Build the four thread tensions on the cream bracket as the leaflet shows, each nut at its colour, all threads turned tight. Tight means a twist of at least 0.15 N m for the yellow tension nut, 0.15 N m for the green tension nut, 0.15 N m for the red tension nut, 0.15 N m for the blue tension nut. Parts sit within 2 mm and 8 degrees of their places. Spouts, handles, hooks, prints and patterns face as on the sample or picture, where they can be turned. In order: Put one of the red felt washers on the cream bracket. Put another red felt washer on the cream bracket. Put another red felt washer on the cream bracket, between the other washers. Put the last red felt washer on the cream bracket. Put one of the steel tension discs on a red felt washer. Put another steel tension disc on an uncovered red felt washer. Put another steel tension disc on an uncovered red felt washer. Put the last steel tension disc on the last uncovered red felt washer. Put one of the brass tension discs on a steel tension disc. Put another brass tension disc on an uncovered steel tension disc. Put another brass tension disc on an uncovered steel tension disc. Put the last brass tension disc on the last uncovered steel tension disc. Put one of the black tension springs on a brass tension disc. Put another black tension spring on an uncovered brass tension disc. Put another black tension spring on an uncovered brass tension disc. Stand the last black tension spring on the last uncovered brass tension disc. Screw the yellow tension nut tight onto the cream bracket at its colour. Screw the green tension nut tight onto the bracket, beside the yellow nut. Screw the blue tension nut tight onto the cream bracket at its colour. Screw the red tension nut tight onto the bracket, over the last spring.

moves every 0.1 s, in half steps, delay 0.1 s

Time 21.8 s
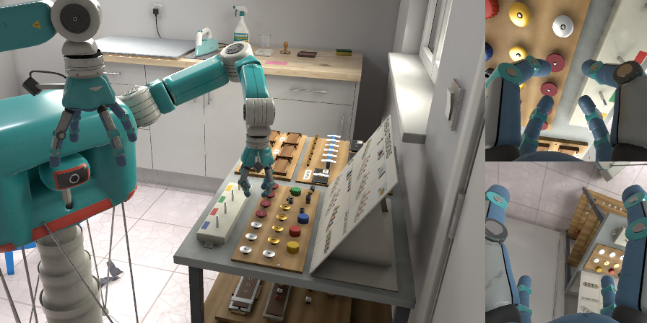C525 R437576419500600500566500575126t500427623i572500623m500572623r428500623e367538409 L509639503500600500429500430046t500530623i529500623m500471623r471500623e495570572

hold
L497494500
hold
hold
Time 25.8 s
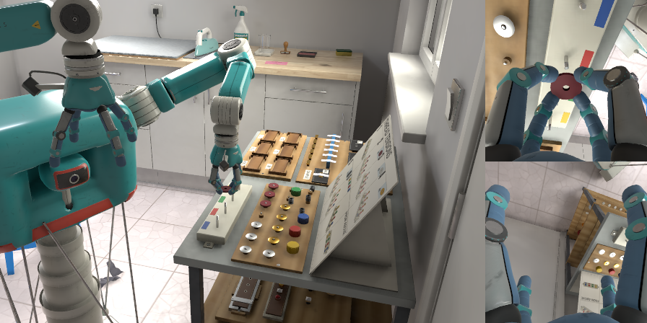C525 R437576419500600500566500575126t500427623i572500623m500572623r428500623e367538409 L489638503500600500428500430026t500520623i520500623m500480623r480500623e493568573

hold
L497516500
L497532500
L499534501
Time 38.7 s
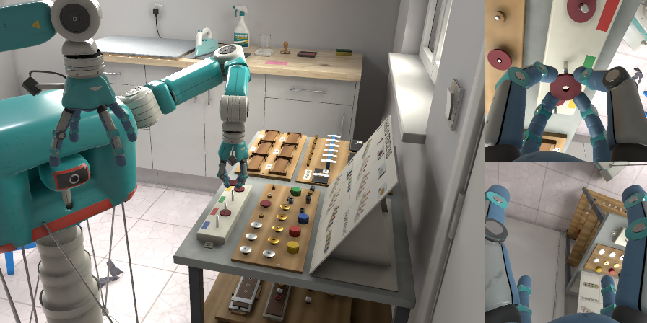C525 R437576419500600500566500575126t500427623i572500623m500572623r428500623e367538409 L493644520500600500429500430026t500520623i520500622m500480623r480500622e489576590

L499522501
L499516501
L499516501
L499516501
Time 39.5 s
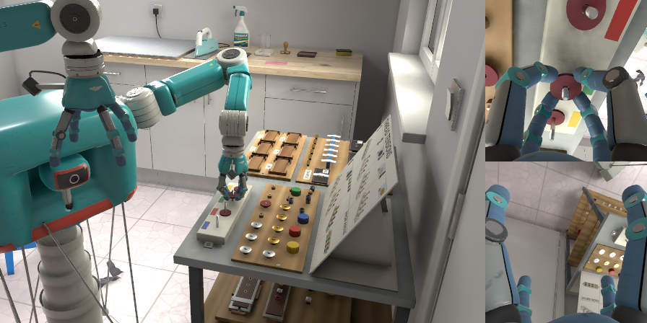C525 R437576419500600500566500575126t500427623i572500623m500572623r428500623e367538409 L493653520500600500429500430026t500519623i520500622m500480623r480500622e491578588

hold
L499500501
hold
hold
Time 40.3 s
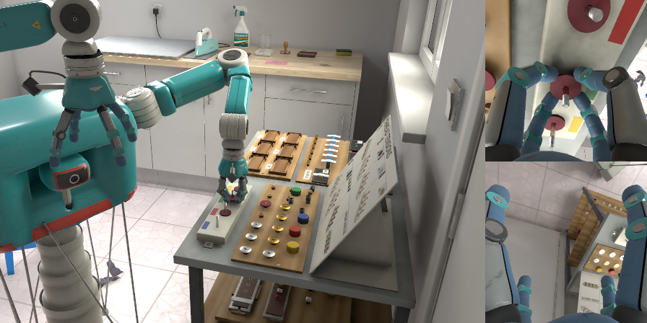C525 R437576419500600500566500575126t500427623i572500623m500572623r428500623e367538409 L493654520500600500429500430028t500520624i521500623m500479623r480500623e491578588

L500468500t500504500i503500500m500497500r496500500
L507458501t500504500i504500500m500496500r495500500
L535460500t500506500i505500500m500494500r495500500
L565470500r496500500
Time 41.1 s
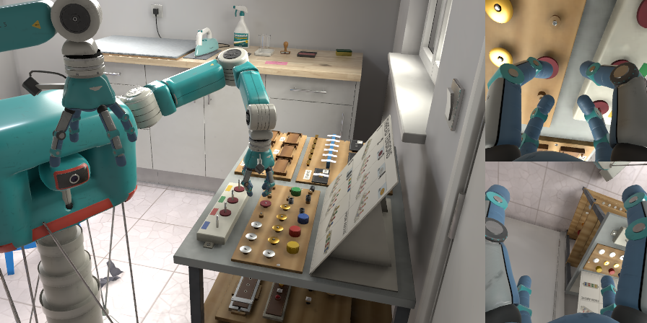C525 R437576419500600500566500575126t500427623i572500623m500572623r428500623e367538409 L514650519499600500429500430042t500528623i527500623m500472623r473500623e492578585

L520546502i501500500
L506532500
L500516500
L499502501
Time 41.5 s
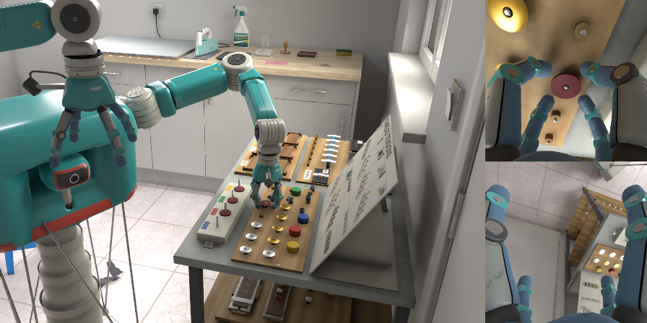C525 R437576419500600500566500575126t500427623i572500623m500572623r428500623e367538409 L517658519500600500429500430042t500528623i528500623m500472623r472500624e494580583

hold
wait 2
Lt500495500i496500500m500505500r505500500
Lt500494500i495500500r506500500
Lt500494500m500506500r506500500
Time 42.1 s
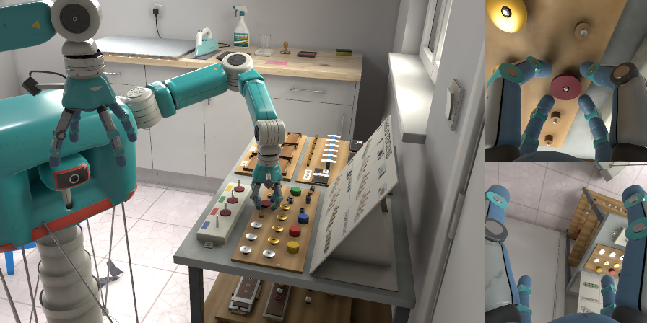C525 R437576419500600500566500575126t500427623i572500623m500572623r428500623e367538409 L517658519500600500429500430038t500526623i527500623m500474623r474500624e494580583

Lt500495500i495500500m500506500r506500500
Li495500500
L499496501t500497499i496500499m500504498r505500498
L499488501t500495498i494500498m500507497r508500497
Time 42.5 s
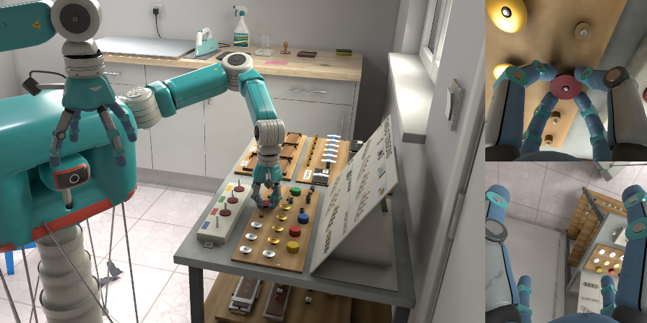C525 R437576419500600500566500575126t500427623i572500623m500572623r428500623e367538409 L517658519500600500429500430028t500520624i521500623m500479624r479500624e494580583

L499478501r507500497
L499466501i495500498
L497454500r505500498
L490436491
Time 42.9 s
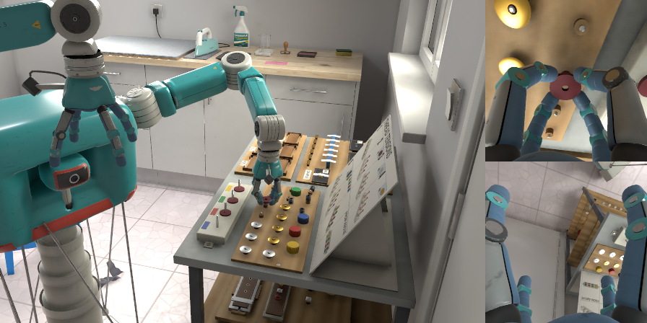C525 R437576419500600500566500575126t500427623i572500623m500572623r428500623e367538409 L517653519500600500429500430026t500519623i521500623m500480623r481500623e493579584

L479424478
L460438458
L442462442e511480461
L433482434e516482447
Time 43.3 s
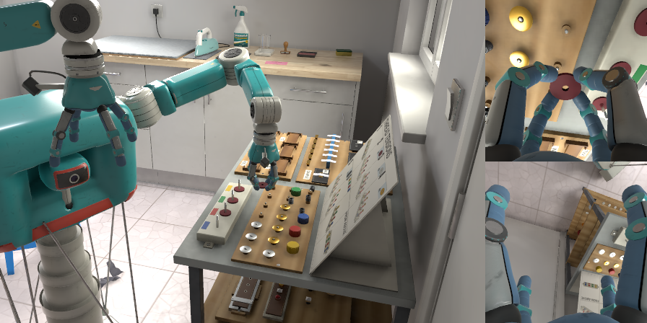C525 R437576419500600500566500575126t500427623i572500623m500572623r428500623e367538409 L510640512500600500429500430026t500519623i520500623m500480623r481500623e494575580

L433492431e517484440
L431498430
L432498433
L437498438
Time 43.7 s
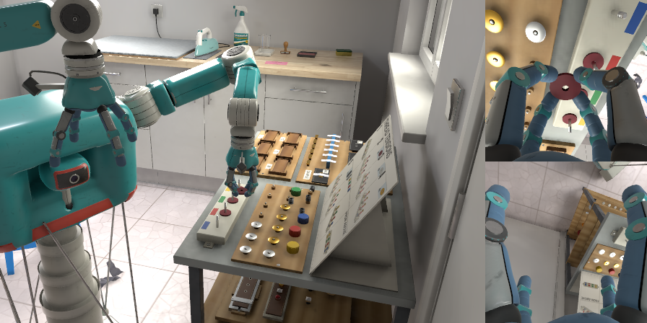C525 R437576419500600500566500575126t500427623i572500623m500572623r428500623e367538409 L496639497500600500429500430026t500519623i520500623m500480623r481500623e497572566

L446498446
L460498461
L475496474
L488496489
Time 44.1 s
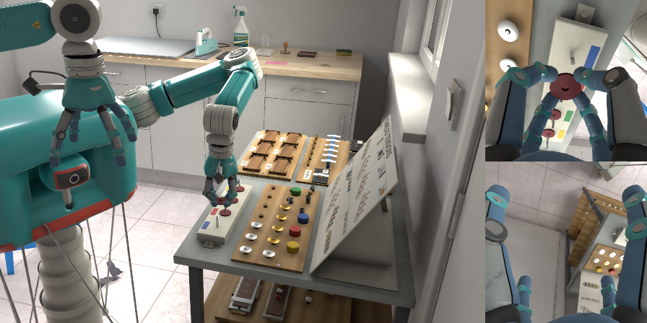C525 R437576419500600500566500575126t500427623i572500623m500572623r428500623e367538409 L485638486500600500429500430026t500519623i520500623m500480623r481500623e498571555

L496498499
hold
hold
L499516501
L497532503
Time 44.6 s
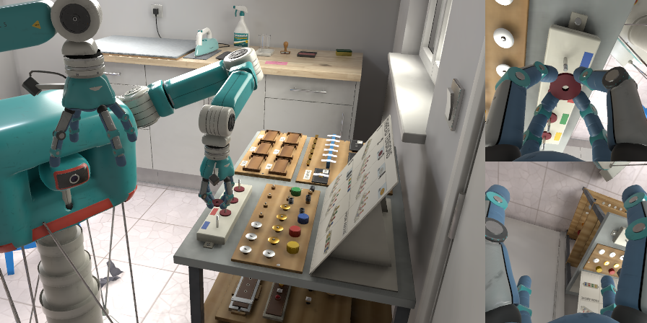C525 R437576419500600500566500575126t500427623i572500623m500572623r428500623e367538409 L485639485500600500429500430026t500519623i520500623m500480623r481500623e499572555

L499534504
L499528501
L499522501
L499518501e501502493
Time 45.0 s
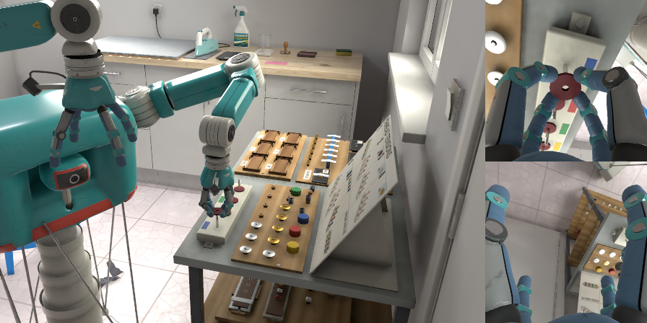C525 R437576419500600500566500575126t500427623i572500623m500572623r428500623e367538409 L484646486500600500429500430026t500519623i520500623m500480623r481500623e500575554

L499516501
L499514499
L499516501
L499516501
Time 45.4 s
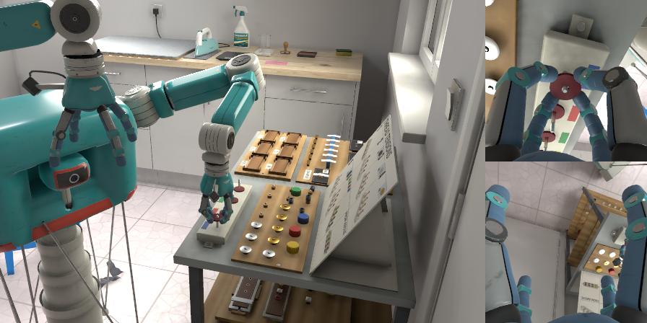C525 R437576419500600500566500575126t500427623i572500623m500572623r428500623e367538408 L484651486500600500429500430026t500519623i520500623m500480623r481500623e500576552

L499516501
L499514501
L499508501
hold
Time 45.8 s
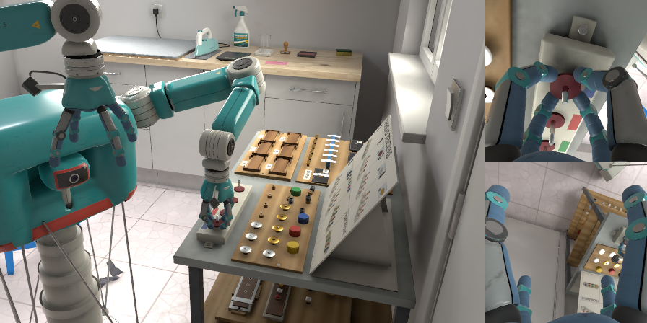C525 R437576419500600500566500575126t500427623i572500623m500572623r428500623e367538408 L484654486500600500429500430026t500519623i520500623m500480623r481500623e501577552

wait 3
Li496500498m501504498r504500498
Lt500499500i499500500m500501500r501500500
L500490500t500501500i501500500m500499500r499500500
L500482500t500502500i502500500m500498500r498500500
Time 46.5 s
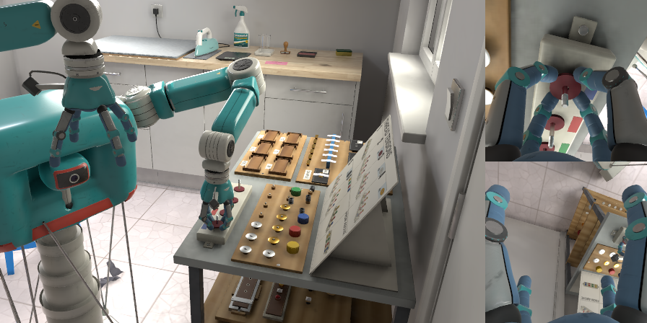C525 R437576419500600500566500575126t500427623i572500623m500572623r428500623e367538408 L484654486500600500429500430027t500520623i521500623m500479623r480500623e501577552

L500470500t500504500i504500500m500497500r497500500
L501462499t500504500i504500500m500496500r496500500
L515452484t500504500i503500500r496500500
L532450464
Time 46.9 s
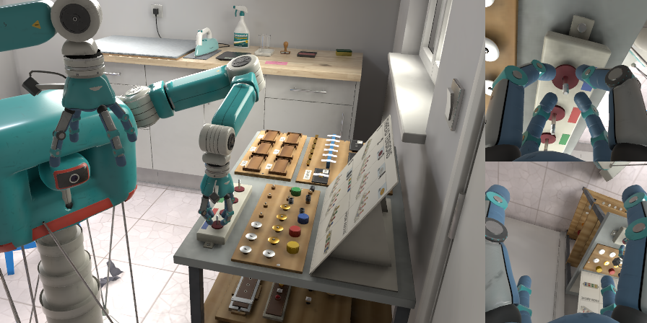C525 R437576419500600500566500575126t500427623i572500623m500572623r428500623e367538408 L485648485500600500429500430034t500524623i524500623m500476623r477500623e500574552

L544476448
L554506438r499500500e501512442
L555526436
L551532441
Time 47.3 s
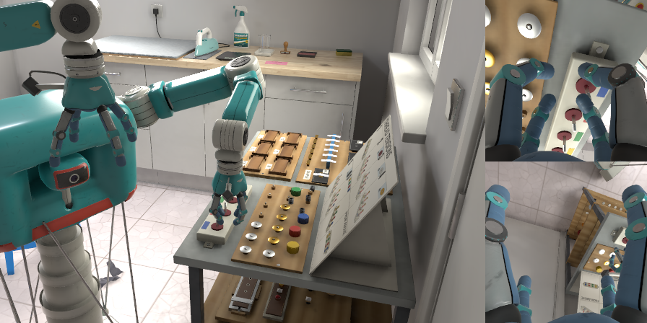C525 R437576419500600500566500575126t500427623i572500623m500572623r428500623e367538409 L496645473499600500429500430037t500525623i525500623m500475623r475500623e500577541

L538544459
L523550475
L509542490
L501528499
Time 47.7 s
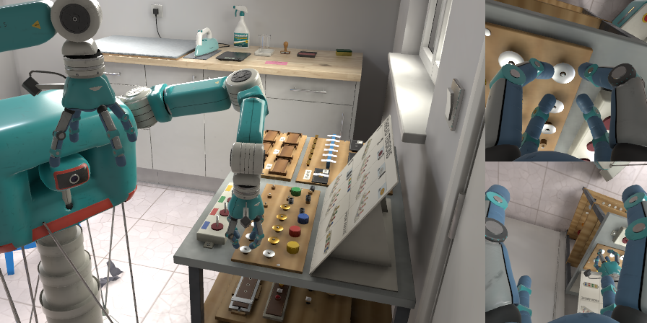C525 R437576419500600500566500575126t500427623i572500623m500572623r428500623e367538409 L503655465499600500429500430037t500525623i525500623m500475623r475500623e500584534

L499512501
hold
hold
hold
hold
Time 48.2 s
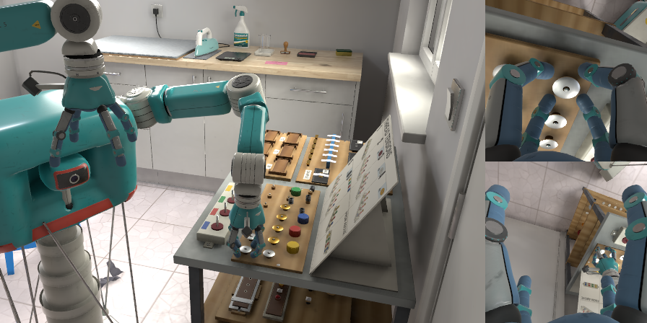C525 R437576419500600500566500575126t500427623i572500623m500572623r428500623e367538409 L503658465500600500429500430037t500525623i525500623m500475623r475500623e500585534

hold
L499494501
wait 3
L499498501t500494500i496500500m500505500r505500500
hold
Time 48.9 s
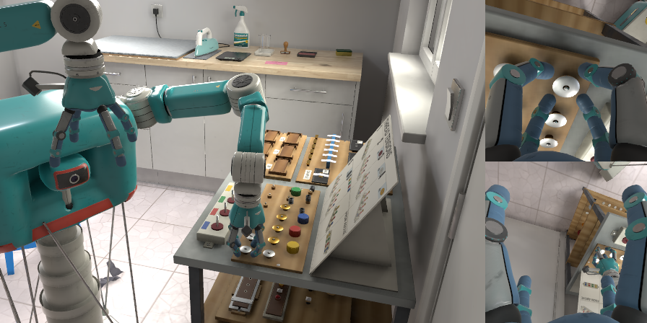C525 R437576419500600500566500575126t500427623i572500623m500572623r428500623e367538409 L503658465500600500429500430036t500525623i525500623m500475623r475500623e500584534

Li496500500m500505500r505500500
Lt500496500i496500500m500505500r505500500
Li496500500m500504500r504500500
L499496501t500498499i498500499m500503499r503500499
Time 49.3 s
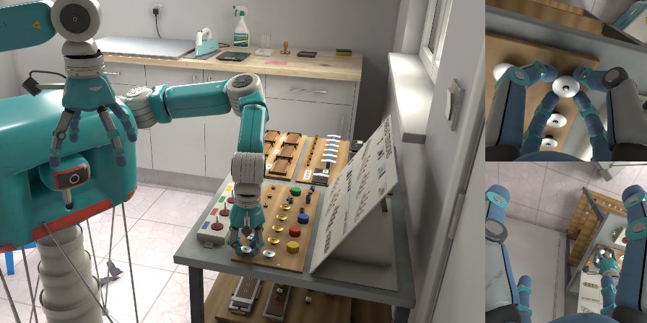C525 R437576419500600500566500575126t500427623i572500623m500572623r428500623e367538409 L503658465500600500429500430025t500519624i520500623m500480623r481500623e501584534

L499488501t500496498i496500498m500505498r505500498
L499478501
L499468501t500495499i496500499m500505498r505500498
L495458506t500496499
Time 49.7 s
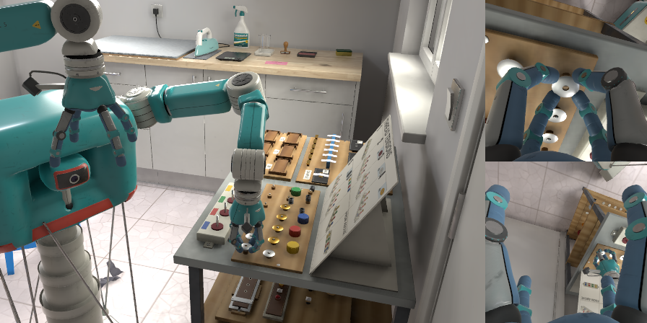C525 R437576419500600500566500575126t500427623i572500623m500572623r428500623e367538409 L503654465500600500429500430023t500518623i519500622m500481623r482500623e500583535

L481448521
L465444539e495458538
L450462558
L442484567
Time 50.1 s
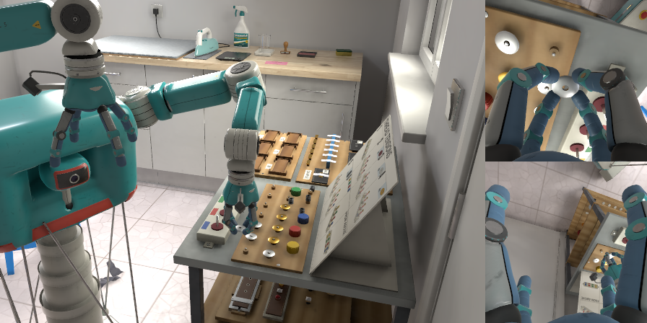C525 R437576419500600500566500575126t500427623i572500623m500572623r428500623e367538409 L496644472500600500429500430022t500517623i519500623m500481623r482500623e500575543

L445496564
L452496553
L462496539
L476496527
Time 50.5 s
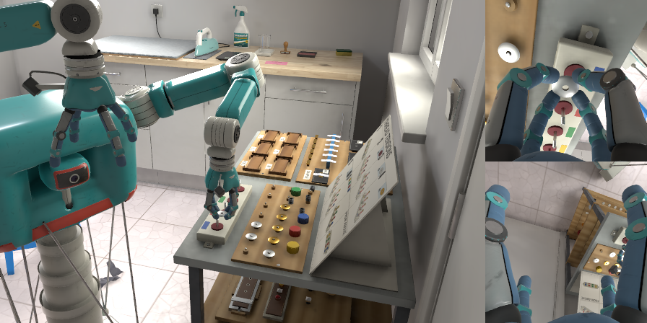C525 R437576419500600500566500575126t500427623i572500623m500572623r428500623e367538408 L486644484500600499429500430022t500517623i519500623m500481623r482500623e499573553

L488498513
hold
hold
hold
hold
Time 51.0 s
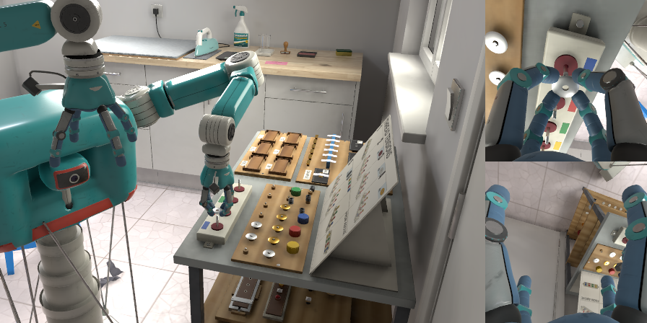C525 R437576419500600500566500575126t500427623i572500623m500572623r428500623e367538408 L485644486500600500429500430022t500517623i519500623m500481623r482500623e499573554

L499504501
L499512501
L499516501
L499516501
L499516501
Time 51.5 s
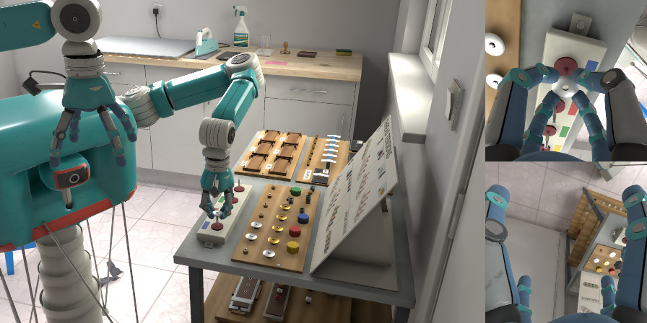C525 R437576419500600500566500575126t500427623i572500623m500572623r428500623e367538409 L485647486500600500429500430022t500517623i519500623m500481623r482500623e500575553

L499514501
L499514501
L499514501
L499514501
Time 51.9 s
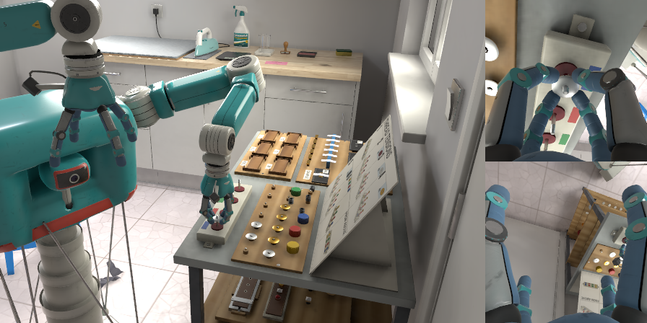C525 R437576419500600500566500575126t500427623i572500623m500572623r428500623e367538409 L485651486500600500429500430022t500517623i519500623m500481623r482500623e500577553

L499512501
L499506501
hold
hold
